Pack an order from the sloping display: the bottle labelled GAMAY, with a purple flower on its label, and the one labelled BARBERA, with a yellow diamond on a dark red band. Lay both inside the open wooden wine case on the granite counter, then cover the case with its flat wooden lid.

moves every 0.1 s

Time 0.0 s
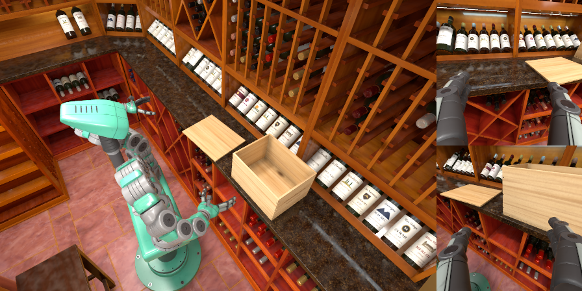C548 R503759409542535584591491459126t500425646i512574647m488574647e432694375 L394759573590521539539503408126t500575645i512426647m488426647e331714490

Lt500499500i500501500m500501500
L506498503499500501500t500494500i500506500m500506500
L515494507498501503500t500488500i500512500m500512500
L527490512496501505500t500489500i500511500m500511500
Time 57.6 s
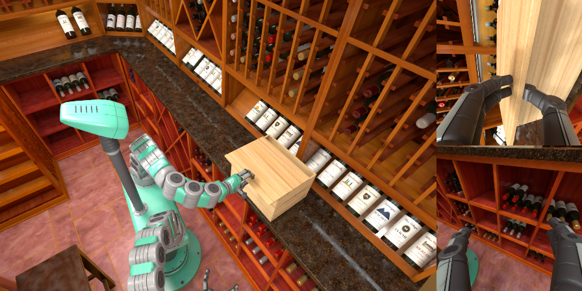C548 R506822336549535580587491451126t500425646i512574647m488574647e447741295 L538736421574531560476595480003t500519645i512499642m488499643e437705416

L500500500t500477490i500520487m500519487
Lt500490496i500509495m500509495
Lt500501500i500499500m500499500
Lt500501500
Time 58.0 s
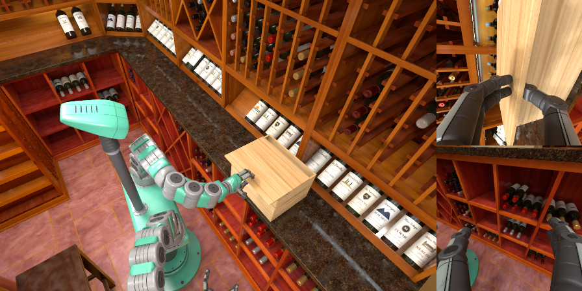C548 R506822336549535580587491451126t500425646i512574647m488574647e447741295 L538736421574531560476595480006t500521645i512497643m488497643e437705416

Lt500501500i500498500m500498500
Lt500501500i500498500m500498500
Lt500504500i500495500m500495500
Lt500506500i500487502m500487502
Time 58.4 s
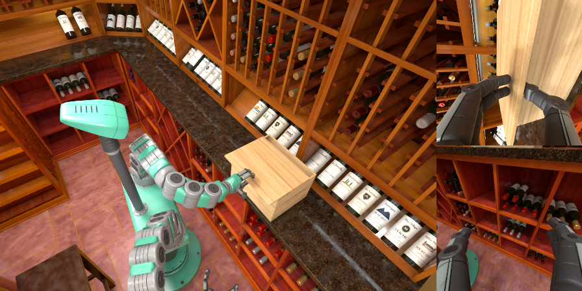C548 R506822336549535580587491451126t500425646i512574647m488574647e447741295 L538736421574531560476595480013t500524645i512494643m488493643e437705416

Lt500504500i500486503m500486503
Lt500501500i500489503
Lt500497500i500493502m500494501
Lt500496500m500496501
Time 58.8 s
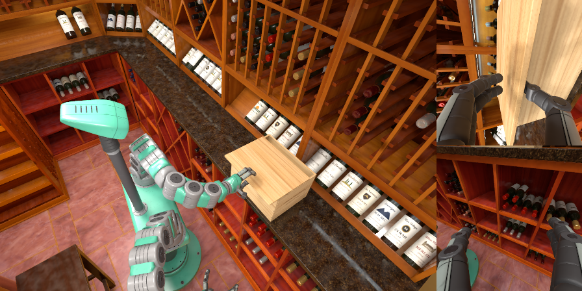C548 R506822336549535580587491451126t500425646i512574647m488574647e447741295 L538736421574531560476595480027t500525645i512481646m488481646e437705416

hold
Lt500498500
hold
hold
L494502496499503501500
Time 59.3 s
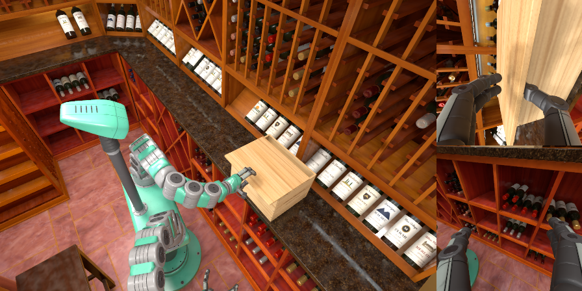C548 R506822336549535580587491451126t500425646i512574647m488574647e447741295 L538736421574531560476595480026t500522645i512480646m488479647e437705416

L486503491499506502500
L480498489499507502500
L479494491499507502500
L488490499499505502500
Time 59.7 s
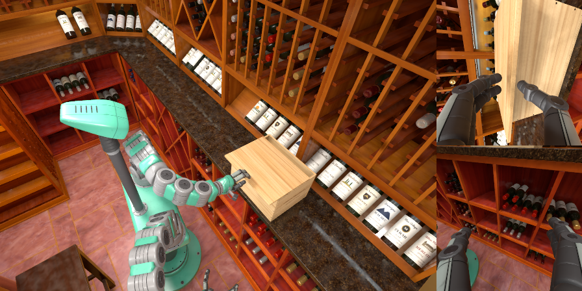C548 R506822336549535580587491451126t500425646i512574647m488574647e447741295 L531735417579534552472594482025t500522645i512480646m488479647e428702419

L501490507
L513494512
L518497513
L520500513
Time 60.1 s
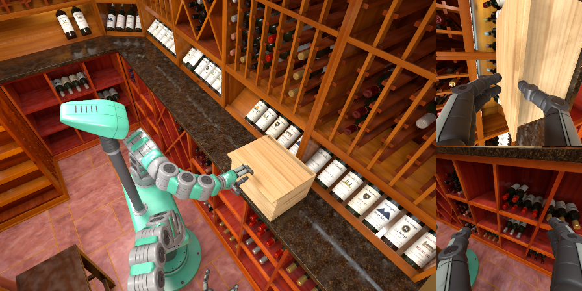C548 R506822336549535580587491451126t500425646i512574647m488574647e447741295 L536733421579535551471594481027t500523645i512480646m488479647e430699422

L518501513
L514502510
L510503507t500499500
Lt500498500
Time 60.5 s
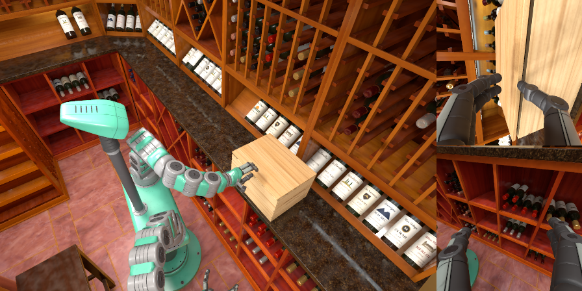C548 R506822336549535580587491451126t500425646i512574647m488574647e447741295 L541734425578535551471594481025t500522645i512480646m488479647e434700424

L502501501
hold
hold
Lt500498500
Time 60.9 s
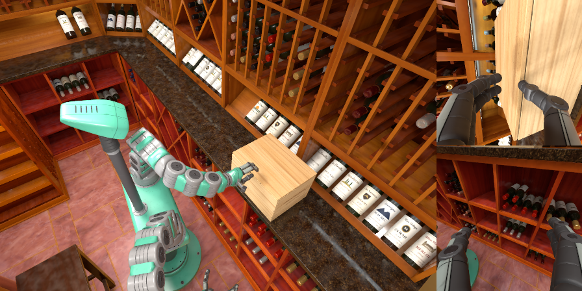C548 R506822336549535580587491451126t500425646i512574647m488574647e447741295 L541734425579535551471594482028t500524646i512480646m488479647e435700424

hold
L499501499
L499502499t500496499
L497502498
L496502497t500497498
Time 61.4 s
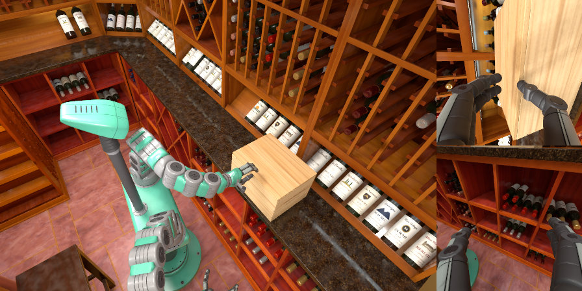C548 R506822336549535580587491451126t500425646i512574647m488574647e447741295 L540735425579534551471594482025t500521646i512480646m488479647e434700424

L496501497t500499499
Lt500501500
hold
hold
L494496496t500505500i500495500m500495500
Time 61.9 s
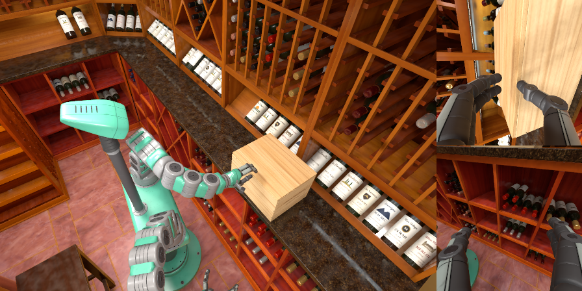C548 R506822336549535580587491451126t500425646i512574647m488574647e447741295 L540735424579534551471594482025t500522645i512479646m488479647e433700424

L488489492499500502500t500511500i500489500m500490500
L484479489497500505500t500515500i500485500m500485500
L484472489495500508500t500517500i500483500m500483500
L484468490494500509500t500513500i500487500m500487500
